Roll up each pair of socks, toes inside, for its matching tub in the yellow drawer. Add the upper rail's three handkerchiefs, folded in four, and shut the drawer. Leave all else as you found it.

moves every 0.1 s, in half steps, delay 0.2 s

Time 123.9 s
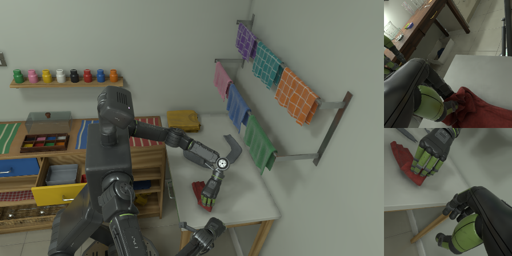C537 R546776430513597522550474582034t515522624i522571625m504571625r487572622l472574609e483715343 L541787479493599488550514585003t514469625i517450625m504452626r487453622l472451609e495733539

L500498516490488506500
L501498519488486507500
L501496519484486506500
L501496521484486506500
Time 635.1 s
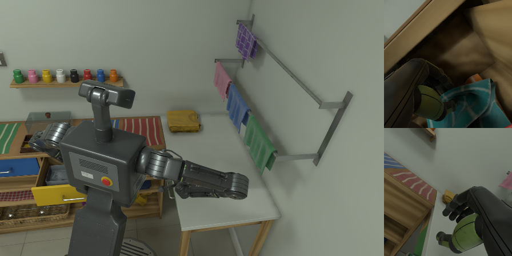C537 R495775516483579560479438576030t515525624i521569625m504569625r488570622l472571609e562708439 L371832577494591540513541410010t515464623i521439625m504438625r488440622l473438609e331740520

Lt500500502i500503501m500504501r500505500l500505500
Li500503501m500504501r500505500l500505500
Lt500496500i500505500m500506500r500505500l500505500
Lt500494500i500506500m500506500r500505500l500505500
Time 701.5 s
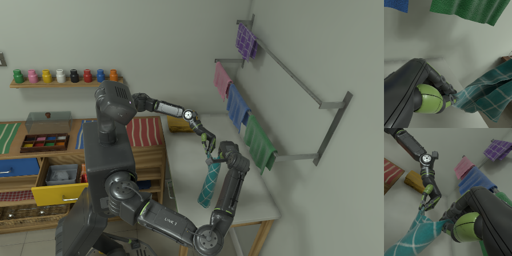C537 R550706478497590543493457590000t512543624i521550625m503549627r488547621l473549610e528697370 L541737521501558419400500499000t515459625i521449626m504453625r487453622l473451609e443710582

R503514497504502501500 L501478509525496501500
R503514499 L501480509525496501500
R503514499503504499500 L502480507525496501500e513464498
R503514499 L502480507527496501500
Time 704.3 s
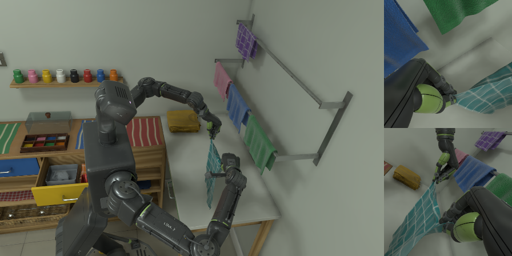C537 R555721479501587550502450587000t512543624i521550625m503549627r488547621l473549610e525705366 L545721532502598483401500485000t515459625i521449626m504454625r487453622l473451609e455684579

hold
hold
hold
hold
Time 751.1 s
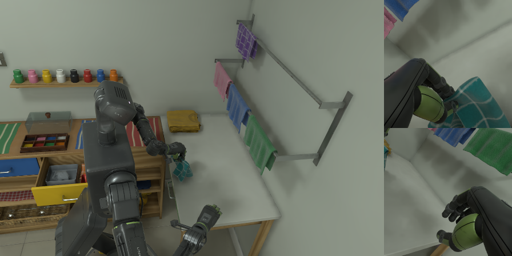C537 R542765444528581552539441571023t515528625i521566625m504566625r487566622l472569610e484725337 L510766535533592522424540449000t516470624i522455624m504454625r487453622l472451609e437726579

B500500533
B500500542
B500500551
B500500559
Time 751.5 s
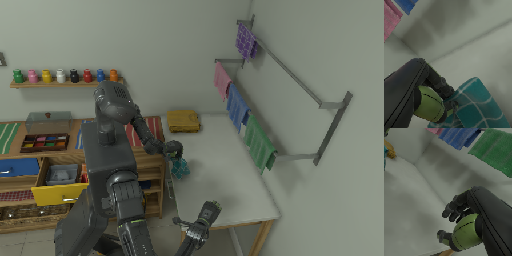C537 R542765451525581553534441573023t515528625i521566625m504566625r487566622l472569610e491725341 L505766540532592524427540444000t516470624i522455624m504454625r487453622l472451609e430725579

B500500566
B500500571
B500500575
B500500578
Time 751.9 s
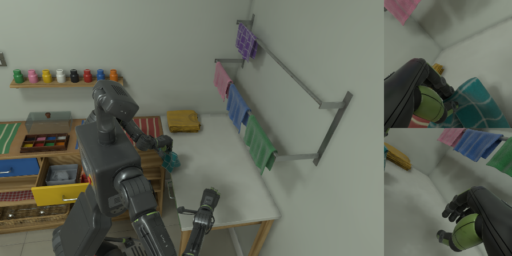C537 R541765470515581557521441578023t515528625i521566625m504566625r487566622l472569610e510725353 L489766552527592529438540432000t516470624i522455624m504454625r487453622l472451609e408725577

B500500580
B500501580
B500501578
B500500575
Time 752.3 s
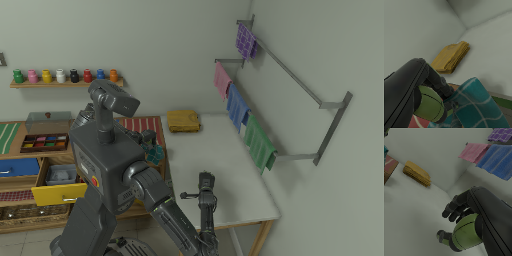C537 R534765496501581559502441581023t515528625i521566625m504566625r487566622l472569610e531725375 L464766563520592535456540420000t516470624i522455624m504454625r487453622l472451609e379725569

B500500571
B500500567
B500500560
B500500552
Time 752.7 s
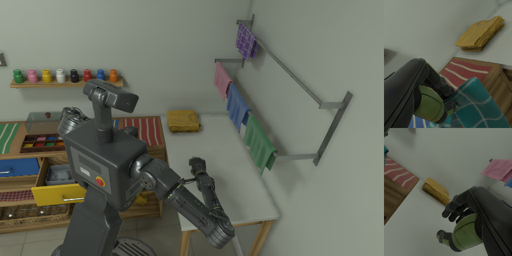C537 R521765519488581558484441579023t515528625i521566625m504566625r487566622l472569610e546725400 L437766568511592538475540412000t516470624i522455624m504454625r487453622l472451609e354725554

B500500544
B500500535
B500500525
B500500514
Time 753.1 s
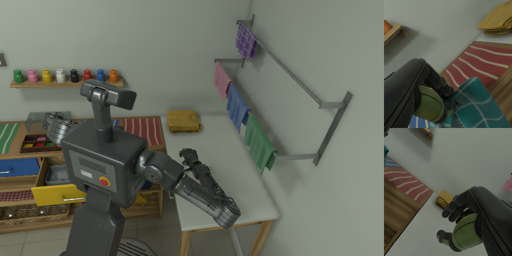C537 R509765533479581555471441575023t515528625i521566625m504566625r487566622l472569610e553725420 L419766568505592540490540409000t516470624i522455624m504454625r487453622l472451609e338725541

hold
hold
B500500500
hold
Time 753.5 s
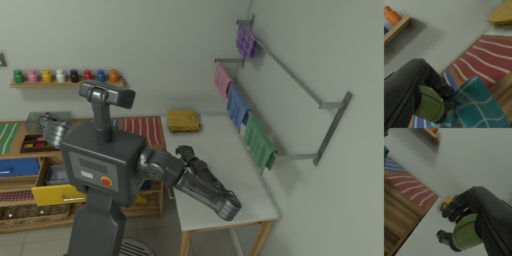C537 R505765537476581554467441574023t515528625i521566625m504566625r487566622l472569610e554725427 L413766568503592540495540409000t516470624i522455624m504454625r487453622l472451609e334725536

hold
hold
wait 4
L491500497
L484502495502498499500
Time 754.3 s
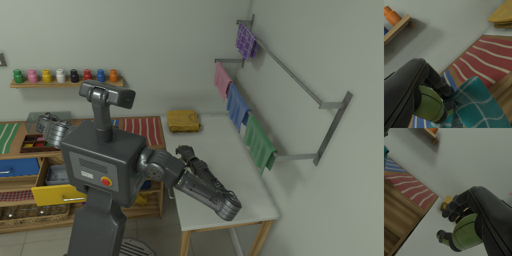C537 R505765537476581554467441574023t515528625i521566625m504566625r487566622l472569610e554725427 L413766568502592540495540409000t516470624i522455624m504454625r487453622l472451609e334725536

L474504491504494499500
L469504489504494501500
L465506490504494501500
L465508490504494499500
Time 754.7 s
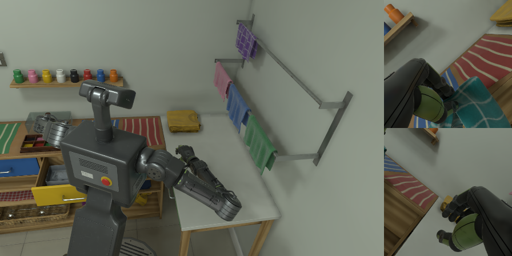C537 R505765537476581554467441574023t515528625i521566625m504566625r487566622l472569610e554725427 L410766567502591541497541409000t516470624i522455624m504454625r487453622l472451609e332725534

L465508490504494501500
L467510489504494501500
L467510489504494501500
L467510489504494501500
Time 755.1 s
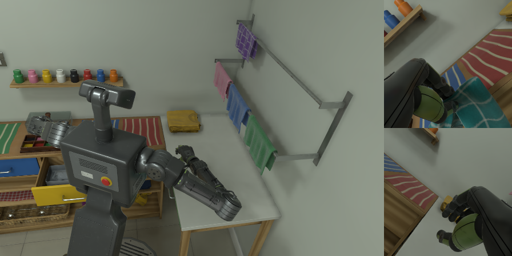C537 R505765537476581554467441574023t515528625i521566625m504566625r487566622l472569610e554725427 L402768565500590544501544410000t516470624i522455624m504454625r487453622l472451609e327724530

L465510490504494501500
L465510490
L467510489502496499500
L469510487504494501500
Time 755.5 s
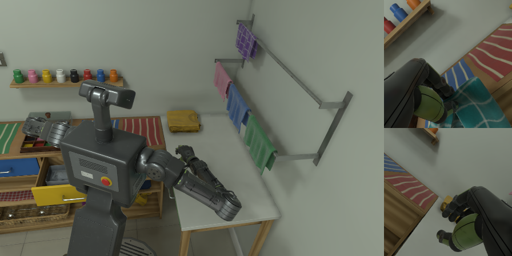C537 R505765537476581554467441574023t515528625i521566625m504566625r487566622l472569610e555725427 L395771563498588547504547412000t516470624i522455624m504454625r487453622l472451609e323723526

L469510487504494501500
L469510487504494501500
L468510485504494501500e489490491
L470510484504496501500
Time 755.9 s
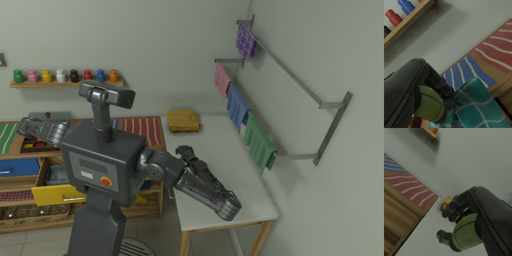C537 R505765537476581554467441574023t515528625i521566625m504566625r487566622l472569610e554725427 L388773561496587549508549413000t515470624i522455624m504454625r487453622l472451609e319722522

L472512486504496501500
L474516483502496499500
L476518483502496499500
L479522481
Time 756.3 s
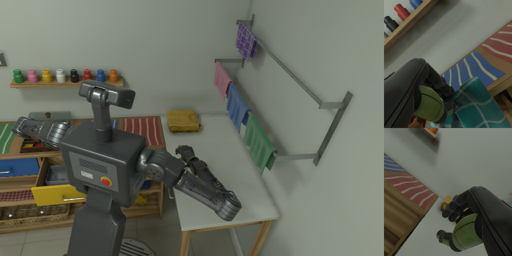C537 R505765537476581554467441574023t515528625i521566625m504566625r487566622l472569610e554725427 L382776558494585552510552415000t515470624i522455624m504454625r487453622l472451609e317720519

L488526481
L494528481
L496528480
L498528482
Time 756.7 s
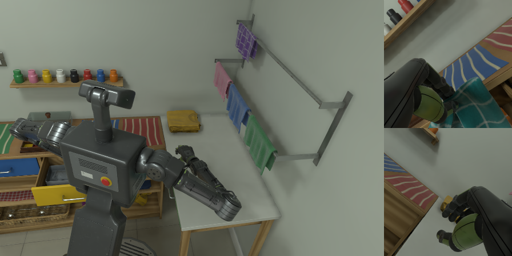C537 R505765537476581554467441574023t515528625i521566625m504566625r487566622l472569610e554725427 L377781554493585552512553416000t515470624i522455624m504454625r487453622l472451609e315721517

L500530481
L500530481
L501530483
L503528482498500501500
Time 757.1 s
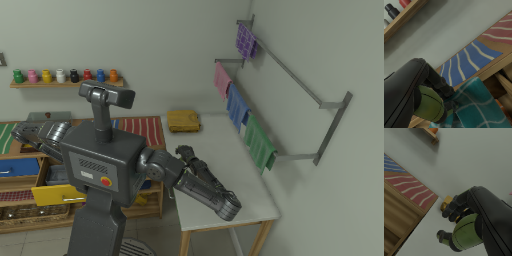C537 R505765537476581554467441574023t515528625i521566625m504566625r487566622l472569610e554725427 L377788550493585552512553416000t515470624i522455624m504454625r487453622l472451609e317725516

L503528482496500501500
L503530484496500499500e512516505
L503532491
L501530497497500499500
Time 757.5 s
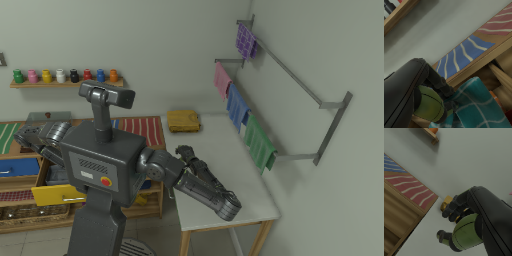C537 R505765537476581554467441574023t515528625i521566625m504566625r487566622l472569610e554725427 L378794547493586551512552415000t515470624i522455624m504454625r487453622l472451609e319730516

L496528508
L495524518
L495522525
L494520527
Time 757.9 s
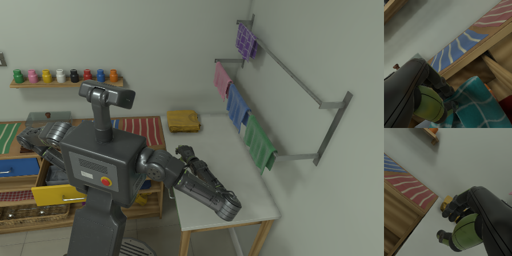C537 R505765537476581554467441574023t515528625i521566625m504566625r487566622l472569610e554725427 L378801546493587550512550414000t515470624i522455624m504454625r487453622l472451609e321732516

L494520527
L494518527
L494518527498500501500
L494518527
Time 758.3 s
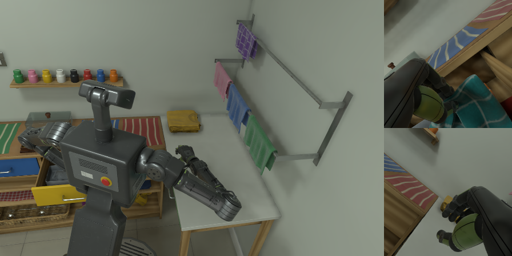C537 R505765537476581554467441574023t515528625i521566625m504566625r487566622l472569610e554725427 L377806552493587550512550414000t515470624i522455624m504454625r487453622l472451609e322733517

L494518527498500501500
L493520525497500499500
L495524523497500499500
L497524522496500499500
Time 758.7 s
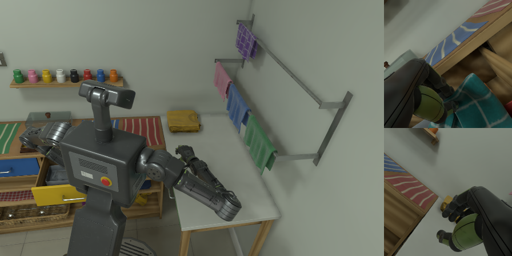C537 R505765537476581554467441574023t515528625i521566625m504566625r487566622l472569610e554725427 L375811558493587549512549414000t515470624i522455624m504454625r487453622l472451609e323733518

L496522520e510502512
L495520516498500501500
L497518509497500499500
L497512505
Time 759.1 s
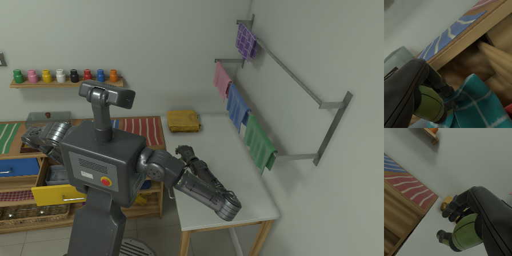C537 R505765537476581554467441574023t515528625i521566625m504566625r487566622l472569610e554725427 L375816563494588546512547413000t515470624i522455624m504454625r487453622l472451609e325734520

L499506503498500501500
L500500500
hold
hold
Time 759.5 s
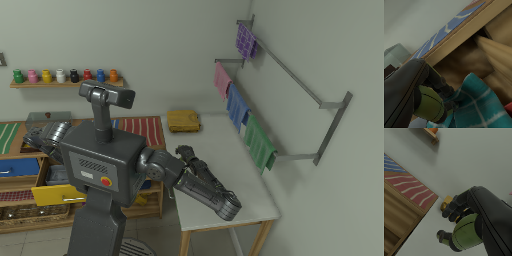C537 R505765537476581554467441574023t515528625i521566625m504566625r487566622l472569610e554725427 L374820565494589545512545412000t515470624i522455624m504454625r487453622l472451609e326735520

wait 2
L500502500
L498506501
L499508503497500499500
L499508503
